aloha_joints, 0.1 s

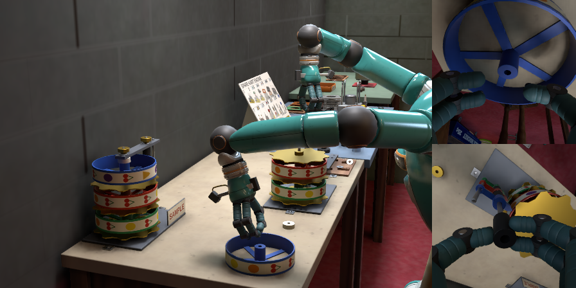R joints 138 46 -72 90 118 -98 -49, 451 7 254, -4 8 -100, -62 78 9, 13, tips 0 -17 129, 12 13 131, -12 13 130. L joints 112 92 -95 74 -79 101 -86, 448 553 62, -38 12 -92, -1 -99 -12, 37, tips 0 28 129, 12 -26 130, -12 -26 131. Torso joints 366. Base. Camera 82 1750 597, 35 -90 -24, -93 -36 -1
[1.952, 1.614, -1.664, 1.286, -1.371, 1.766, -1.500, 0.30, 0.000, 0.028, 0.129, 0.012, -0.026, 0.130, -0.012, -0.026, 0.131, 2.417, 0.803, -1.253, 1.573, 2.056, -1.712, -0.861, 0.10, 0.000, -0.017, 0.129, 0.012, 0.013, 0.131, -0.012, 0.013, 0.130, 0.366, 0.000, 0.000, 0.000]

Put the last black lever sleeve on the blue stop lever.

[1.904, 1.621, -1.671, 1.318, -1.366, 1.709, -1.485, 0.30, 0.000, 0.028, 0.129, 0.012, -0.026, 0.130, -0.012, -0.026, 0.131, 2.369, 0.808, -1.261, 1.626, 2.020, -1.670, -0.843, 0.00, 0.000, -0.011, 0.126, 0.012, 0.007, 0.128, -0.012, 0.008, 0.128, 0.366, 0.000, 0.000, 0.000]
